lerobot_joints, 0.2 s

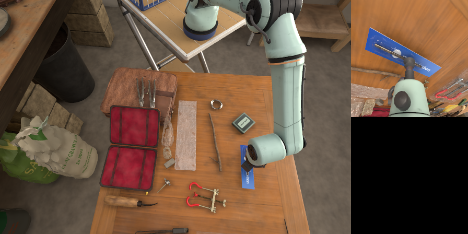R joints 21 62 0 71 6 41 64, 889 -355 49, 12 3 -99, 99 1 12, 0. Camera 811 -650 757, -34 26 -90, 62 78 0
{"j1.pos": 20.8, "j2.pos": 62.4, "j3.pos": 0.1, "j4.pos": 71.2, "j5.pos": 6.3, "j6.pos": 40.9, "j7.pos": 64.3, "grip.pos": 0}

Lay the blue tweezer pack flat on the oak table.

{"j1.pos": 20.7, "j2.pos": 66.0, "j3.pos": 0.8, "j4.pos": 68.5, "j5.pos": 5.8, "j6.pos": 41.3, "j7.pos": 63.9, "grip.pos": 0}
